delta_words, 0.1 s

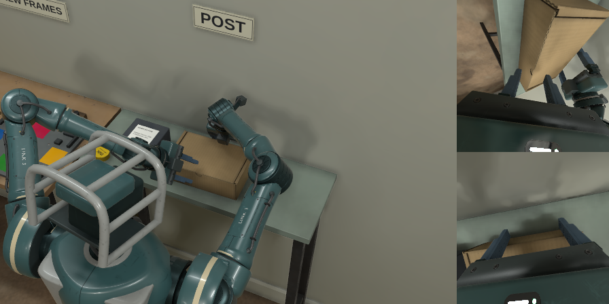R 7 1202 1253, 14 91 39, 93 2 -37, 100. L -111 1175 1103, 62 71 34, 30 -61 74, 46. Base. Camera 1266, 0 71 71, 100 0 0

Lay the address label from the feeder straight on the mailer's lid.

R right 0 L left 39 up 15 away 8 tipaway 3 cw 2 tipright 3 B500500500
